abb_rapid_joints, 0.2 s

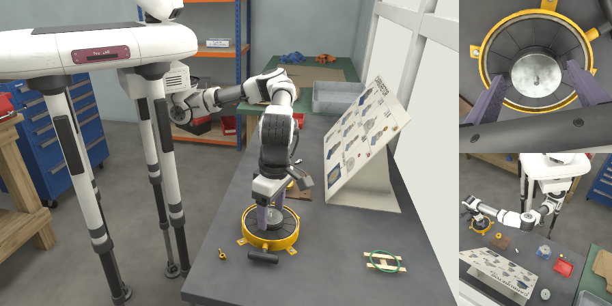R joints 45 110 92 85 70 89 -67, 251 -564 49, -1 0 -100, -89 -46 1, 75. Torso joints 543. Base. Camera -81 -1014 526, 39 78 -48, 89 -46 -3
MoveAbsJ [44.8,109.6,92.1,85.0,69.9,89.1,-66.7], vmax, fine, tool0;
g_MoveTo 75.4;
Set_torso [543.3];
Set_base [0.0,0.0,0.0];

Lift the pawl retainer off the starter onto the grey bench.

g_MoveTo 67.4;
Set_base [-0.1,0.0,0.0];
